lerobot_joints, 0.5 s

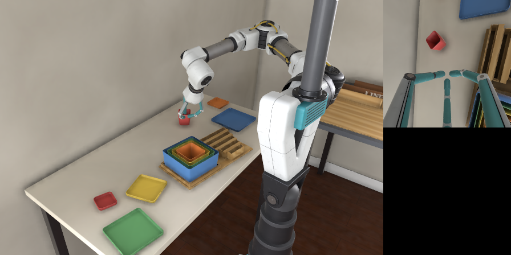R joints 103 31 -101 112 -113 89 106, 547 -84 148, 47 -19 -86, -79 34 -51, 12, tips 0 -13 199, 11 6 199, -11 6 199. Torso joints 352. Base. Camera -340 767 844, 60 -60 -53, -70 -71 1
{"j1.pos": 103.2, "j2.pos": 30.8, "j3.pos": -101.1, "j4.pos": 112.4, "j5.pos": -113.3, "j6.pos": 89.1, "j7.pos": 105.8, "grip.pos": 7, "thumb_x.pos": 0.0, "thumb_y.pos": -12.5, "thumb_z.pos": 199.4, "index_x.pos": 11.3, "index_y.pos": 6.4, "index_z.pos": 198.8, "middle_x.pos": -10.5, "middle_y.pos": 6.3, "middle_z.pos": 199.1, "t1.pos": 352.0, "forward.pos": 0.0, "left.pos": 0.0, "turn_left.pos": 0.0}

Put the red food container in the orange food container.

{"j1.pos": 101.1, "j2.pos": 33.4, "j3.pos": -102.3, "j4.pos": 89.3, "j5.pos": -110.2, "j6.pos": 86.1, "j7.pos": 98.4, "grip.pos": 8, "thumb_x.pos": 0.0, "thumb_y.pos": -12.8, "thumb_z.pos": 199.5, "index_x.pos": 11.8, "index_y.pos": 6.8, "index_z.pos": 198.9, "middle_x.pos": -11.0, "middle_y.pos": 6.7, "middle_z.pos": 199.2, "t1.pos": 348.7, "forward.pos": 0.0, "left.pos": 0.0, "turn_left.pos": 0.0}
